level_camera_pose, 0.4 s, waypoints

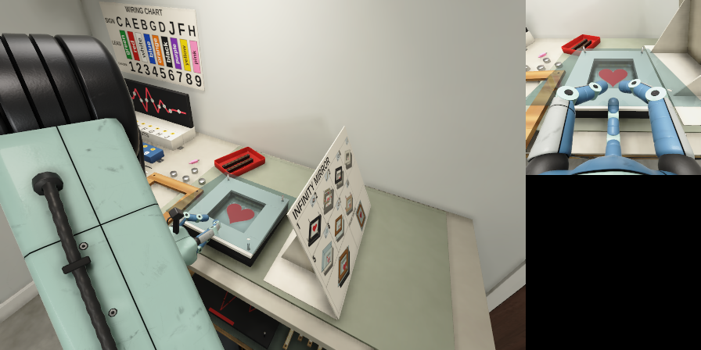R -123 486 420, 45 28 85, 70 48 -53, 23, tips 0 -18 146, 15 9 147, -19 11 148. Base. Camera 1445, 2 61 79, 100 -3 0
R469621355545528585570548447023t500500500i500500500m500500500 B500500500

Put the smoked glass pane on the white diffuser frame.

R469626355544535582568546444005t500501500m509495495
